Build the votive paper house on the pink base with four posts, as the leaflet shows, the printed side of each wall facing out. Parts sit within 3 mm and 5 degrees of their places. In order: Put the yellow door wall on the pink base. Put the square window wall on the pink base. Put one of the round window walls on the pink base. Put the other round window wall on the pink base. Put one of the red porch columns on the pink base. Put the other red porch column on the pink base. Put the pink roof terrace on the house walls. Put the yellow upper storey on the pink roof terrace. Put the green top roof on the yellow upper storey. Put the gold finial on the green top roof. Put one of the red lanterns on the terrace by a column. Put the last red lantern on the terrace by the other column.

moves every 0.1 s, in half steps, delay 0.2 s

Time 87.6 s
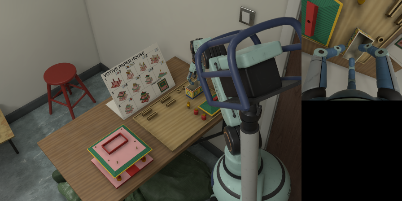C544 R535816608500600499434500575039t500472646i524514646m476514646e544714533

hold
R500500500
R500502500t500505500i496498500m504498500
R502510499
R504520498t500505500i496498500m504498500
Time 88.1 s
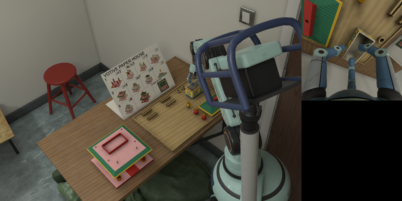C544 R535816609500600500434500575037t500474646i523513646m477513646e544713532

R504530498t500505500i496498500m504498500
R504534498t500504500i496498500m504498500
R502530499t500505500i496498500m504498500
R500524500t500505500i496498500m504498500
R500514500t500504500i496498500m504498500
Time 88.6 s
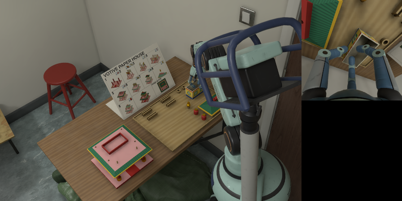C544 R536823608500600500434500575024t500481646i518510646m482510646e544717534

Rt500505500i496497500m504498500
R500500500t500505500i496497500m504497500
Rt500505500i496497500m504497500
Rt500505500i496498500m504497500
Rt500499500i495497500m505497500
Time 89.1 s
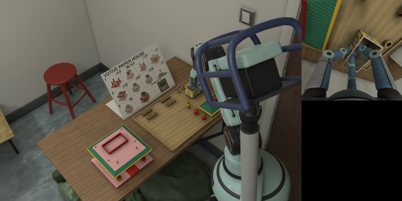C544 R536826608500600500434500575009t500489647i512507647m488507647e544718534

Rt500499500i495497500m500500499
Ri494496499
Rt500506497i493496496m507496496
Rt500517491i482489486m520488488
R500498500t500526484i473483475m530483477
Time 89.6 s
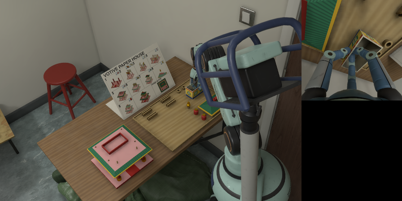C544 R536826608500600500434500575005t500488647i507505647m490506646e544718534

R500484500t500528481i470482471m531482472
R497468497i470482471
R481452480t500526482
R462444462
R446444445497500499500
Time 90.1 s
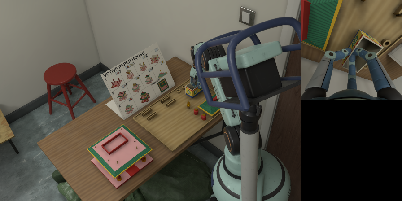C544 R535821607500600500434500575000t500491646i505504646m495504645e543713532

R438450435
R432458431
R430464428m529482473
R428466429
R427466427496500502500
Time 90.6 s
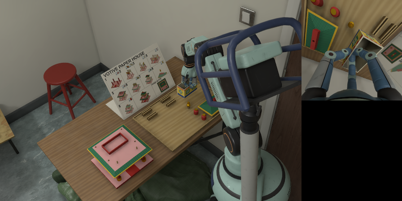C544 R517807589500600500434500575000t500491646i505504646m495504645e534697519

R429468426
R430470428496502500500
R430472428
R428472429
R428472429
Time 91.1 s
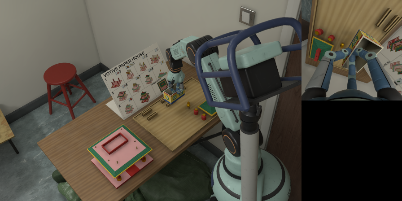C544 R499799571500600498434502575000t500491646i505504646m495504645e527687506

R429474426496500502500
R429476426
R427476427
R427476427497500499500
R427480425
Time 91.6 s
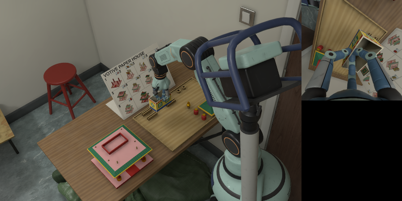C544 R477791549500600497434502575000t500491646i505504646m495504645e520681493

R427482425496500502500
R427482425
R427482425
R427484425498500501500
R427486425
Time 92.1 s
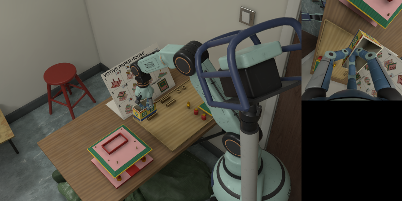C544 R459786531500600495434504575000t500491646i505504646m495504645e514680484

R427486425496502500500
R427488425
R427490425
R427496425
R430504428
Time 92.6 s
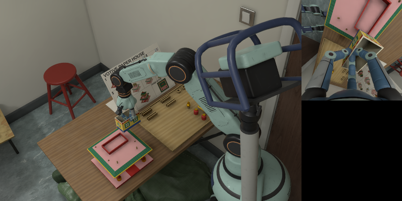C544 R439783510501600493435506576000t500491646i505504646m495504645e505682476

R446518445
R463530464
R481536480
R495532493
R502520499498500501500
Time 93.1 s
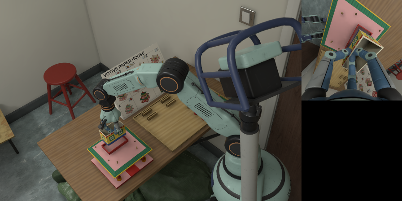C544 R424787495501600493435506576000t500491646i505504646m495504645e497689472

hold
hold
hold
R502504504497500499500
R504506505495500498500
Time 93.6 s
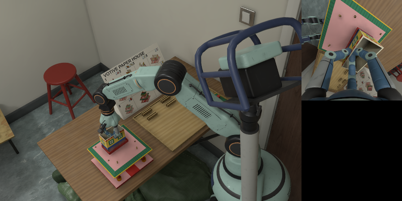C544 R424790495501600492435506576000t500491646i505504646m495504645e496690473

R502510504
R500512500
R500512504
R501508506
R502508504503500501500
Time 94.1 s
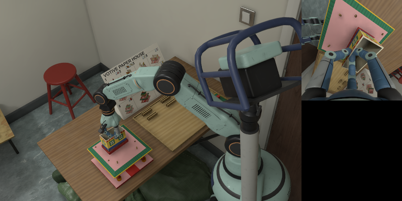C544 R424793496502599490435509576000t500491646i505504646m495504645e495691474

R502508499507500501500
R500508496510500502500
R501508493510500502500
R501506491510500502500
R501504491510500502500
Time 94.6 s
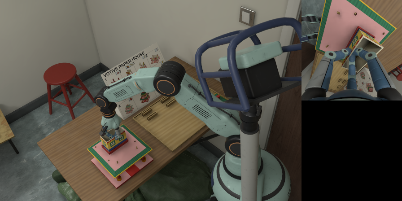C544 R425795495500600496435503576000t500491646i505504646m495504645e495690472

hold
hold
hold
R500506500502500499500
R502512499
R502514499
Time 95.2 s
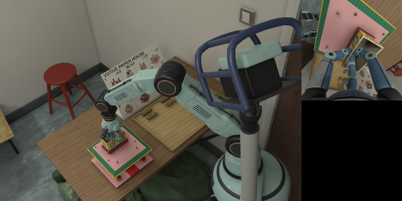C544 R425796495499600500435499576000t500491646i505504646m495504645e496689471

R500512500
hold
hold
Rt500520487i476485480m523486481
Rt500507497i491495495m509495495
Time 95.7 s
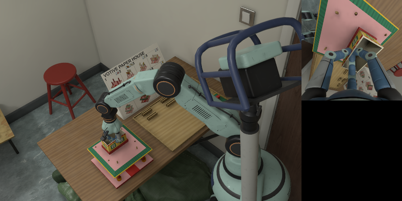C544 R425798494500600501435499576000t500491646i505504646m495504645e495690471

Rt500499500i501500500m499500500
Rt500497500i503501500m498501500
R500504500t500496499i504502499m496502499
Rt500483500i515508500m486508501
Rt500473499i524513500m476513501
Rt500480500i520511501m480510502
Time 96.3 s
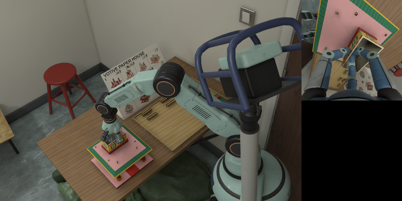C544 R425799494500600501435499576013t500483646i511507646m489508645e495690471

Rt500491500
hold
R500496500m498501500
R500484500
R503468503
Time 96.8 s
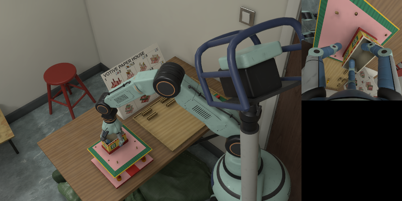C544 R425798494500600501435499576055t500464646i530518647m470517647e495690471

R517450514
R535442526
R561454541
R581472557499500498500
R589486562
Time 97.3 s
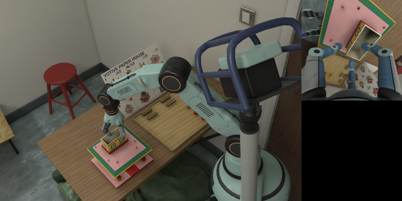C544 R435786501499600501435499576056t500464646i531518647m469518647e503682471

R589496562
R590506564
R590510564
R590512564
R590514564
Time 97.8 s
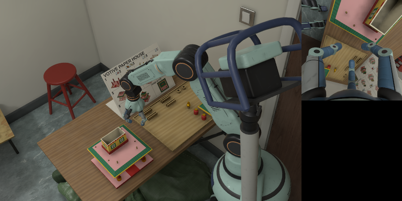C544 R457786517500600500435499576056t500464646i531518647m469518647e517675476

R589514562
R589514562500498500500
R589516562
R590518564
R589520562501500497500
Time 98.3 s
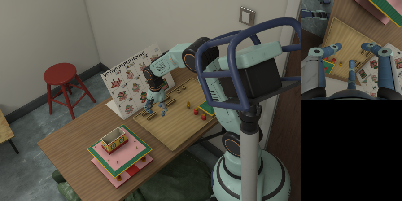C544 R482790534499600500434499575056t500464646i531518647m469518647e526673482

R589520562
R588522563
R588522563
R587524561
R588524563
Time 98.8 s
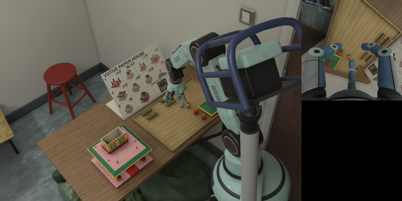C544 R507796551499600500434500575056t500464646i531518647m469518647e532675492

R589526562
R589528562500498500500
R587528561
R587528561
R584530560
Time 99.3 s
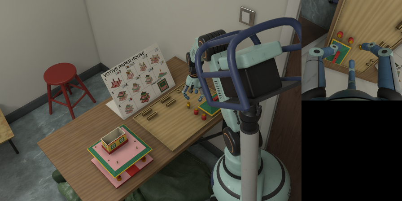C544 R531803567499600499434500575056t500464646i531518647m469518647e541681506

R584534560
R578542556
R565548546
R540546528
R517536510
